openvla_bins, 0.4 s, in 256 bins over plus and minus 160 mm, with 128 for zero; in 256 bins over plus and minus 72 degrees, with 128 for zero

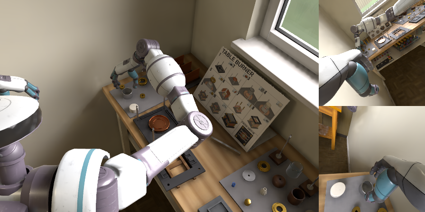R -168 -108 1443, 0 67 75, -99 -8 8, 65, tips 21 16 153, 34 102 155, 9 101 155. L -542 -4 1132, 0 66 75, -87 37 -32, 58, tips 21 -19 153, 30 -97 154, 6 -97 155. Base. Camera 1100, 0 -66 -75

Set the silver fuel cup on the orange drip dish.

126 129 132 128 129 129 144 128 128 128 128 128 128 128 128 128 128 128 128 128 128 128 124 128 128 128 128 128 128 128 128 128 128 128 128
